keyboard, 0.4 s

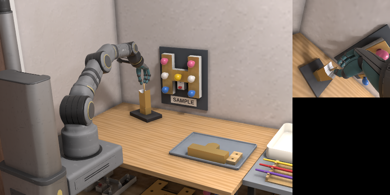R -44 569 1932, 0 100 -1, 61 1 79, 18, tips 13 24 104, 18 55 105, 3 54 105. Base. Camera 759, -2 32 95, 100 5 0

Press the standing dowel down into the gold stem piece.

> r9
